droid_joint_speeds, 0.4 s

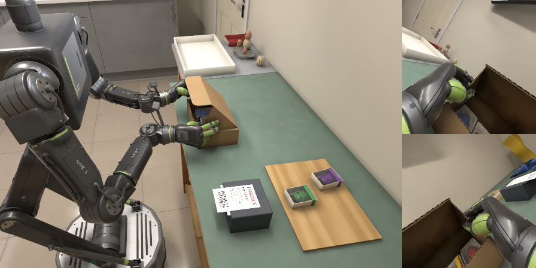R joints 18 19 -63 104 -68 -75 158, 498 -52 942, 91 40 -13, 42 -86 30, 1, tips 17 38 125, 25 57 127, 6 52 126, -10 43 56, -22 42 51. L joints 0 26 -37 113 -71 -56 157, 495 170 945, 92 -36 -14, -38 -87 -31, 3, tips 16 -37 124, 25 -58 126, 5 -52 126, -10 -43 56, -22 -42 51. Torso joints 448. Base. Camera 323 -775 1516, 14 76 -64, 98 -18 0

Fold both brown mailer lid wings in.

[0.00, 0.00, 0.00, 0.00, 0.00, 0.00, 0.00, 1.00, -0.003, -0.001, -0.002, 0.000, 0.000, 0.000, 0.001, 0.003, 0.002, 0.000, 0.000, 0.000, 0.000, 0.000, 0.000, 0.00, 0.00, 0.00, 0.00, 0.00, 0.00, 0.00, 0.92, 0.005, 0.028, 0.006, 0.007, -0.035, 0.009, -0.001, -0.021, 0.008, 0.000, 0.000, 0.000, 0.000, 0.000, 0.000, 0.000, 0.000, 0.000, 0.000]
